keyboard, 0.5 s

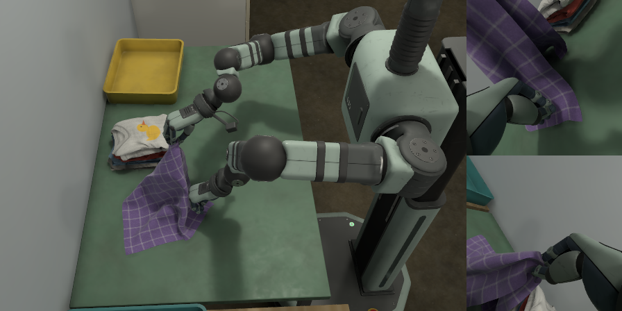R -160 918 765, -36 92 -14, -85 -38 -35, 0, tips 12 31 105, 18 41 105, 4 41 106, -10 38 102. L -95 1106 696, -2 100 0, 100 2 -3, 0, tips 11 -42 102, 18 -39 104, 2 -38 104, -11 -39 103. Base. Camera 1920, -1 79 62, 100 1 0

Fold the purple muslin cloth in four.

R> a1 f1 L> r4 s1 thumb 0 1 1 index 0 -1 0
